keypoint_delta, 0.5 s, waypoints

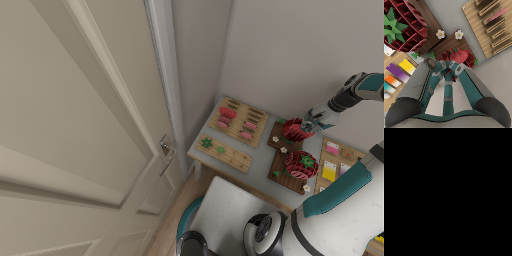R 518 638 367, -12 99 -5, 48 10 87, 10, tips 0 -11 146, 8 -2 149, 7 12 147, -7 12 147, -8 -2 149. Base. Camera 832, 0 87 50, 100 0 0

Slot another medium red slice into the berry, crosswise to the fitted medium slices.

R495521507512500503502499484t500504498i495505497m498495497r502495497l505505497 B500500500
